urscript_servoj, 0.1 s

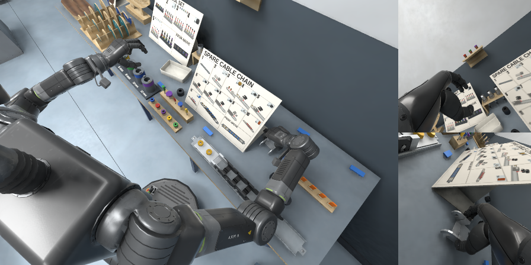R joints 30 39 -9 65 70 -73 -82, 533 -407 35, 23 -11 -97, 44 90 0, 52, tips 15 14 125, 24 81 125, 6 81 125, -10 40 61, -21 40 55. L joints 26 57 -23 138 17 -53 50, 470 199 330, 68 -19 -71, -68 19 -71, 41, tips 15 -19 124, 24 -75 125, 6 -74 125, -10 -40 66, -22 -39 59. Torso joints 397. Base. Camera 73 -308 817, 39 25 -88, 49 -87 -3
servoj([0.5299, 0.6727, -0.1521, 1.1326, 1.2264, -1.2659, -1.4277]) # right
rq_move(117) # right
set_thumb([0.015, 0.014, 0.125]) # right
set_index([0.024, 0.081, 0.125]) # right
set_middle([0.006, 0.081, 0.125]) # right
set_ring([-0.010, 0.040, 0.061]) # right
set_little([-0.021, 0.040, 0.055]) # right
servoj([0.4491, 0.9995, -0.4091, 2.4027, 0.2919, -0.9231, 0.8763]) # left
rq_move(147) # left
set_thumb([0.015, -0.019, 0.124]) # left
set_index([0.024, -0.075, 0.125]) # left
set_middle([0.006, -0.074, 0.125]) # left
set_ring([-0.010, -0.040, 0.066]) # left
set_little([-0.022, -0.039, 0.059]) # left
set_torso([0.397])
set_base([0.000, 0.000, 0.0000])

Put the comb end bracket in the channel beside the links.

servoj([0.5238, 0.7000, -0.1391, 1.1974, 1.2232, -1.2895, -1.3558]) # right
rq_move(156) # right
set_thumb([0.017, 0.045, 0.117]) # right
set_index([0.023, 0.064, 0.122]) # right
set_middle([0.005, 0.065, 0.121]) # right
set_ring([-0.010, 0.040, 0.059]) # right
set_little([-0.020, 0.040, 0.054]) # right
rq_move(146) # left
set_thumb([0.015, -0.018, 0.124]) # left
set_middle([0.006, -0.075, 0.125]) # left
set_ring([-0.010, -0.040, 0.065]) # left
set_little([-0.022, -0.039, 0.060]) # left
set_base([0.000, 0.000, -0.0001])
